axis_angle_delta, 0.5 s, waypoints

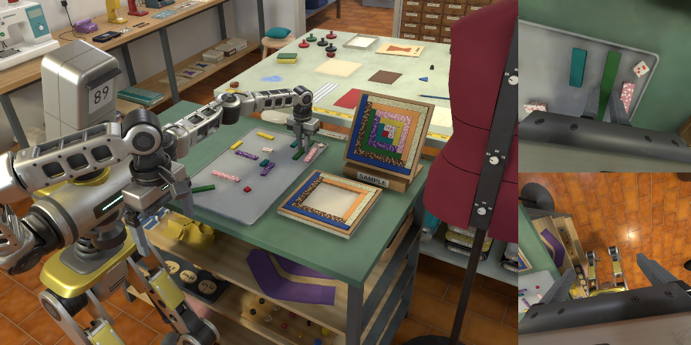R 394 -86 369, 0 0 -100, 0 -100 0, 110. L 184 775 23, 0 0 -100, 100 1 0, 18. Base. Camera 942 -504 927, -50 66 -56, 82 56 -8

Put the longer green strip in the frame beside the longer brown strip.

left position: 1.4 -1.5 5.3; rotation: 0.01 -0.02 -1.00 5.2; gripper: 0.0
base: 0.0 0.0 0.0
